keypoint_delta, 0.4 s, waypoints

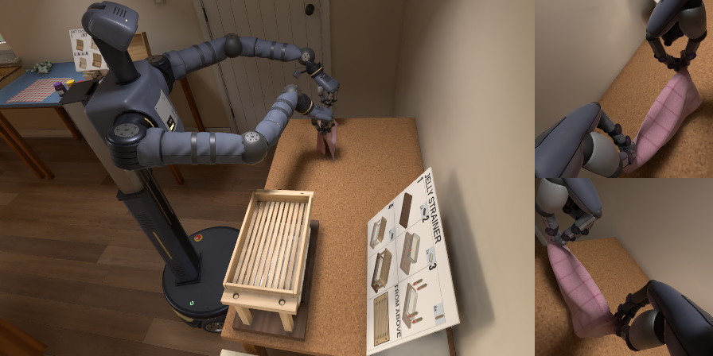R 92 778 1048, 1 100 0, 99 -1 16, 0, tips 16 41 123, 23 54 125, 7 54 125, -10 43 56, -22 42 51. L 137 777 1226, 0 100 -1, -78 0 62, 0, tips 16 -33 124, 22 -41 122, 7 -44 124, -10 -43 56, -22 -42 51. Base. Camera 917, -11 68 72, 99 16 0

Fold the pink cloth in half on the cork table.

R515494495519501494519498494t500510497i499493497m499494497r500500500l500500500 L515495497521501497521498497t501490497i500501500m499504498r500500500l501500501 B500500500
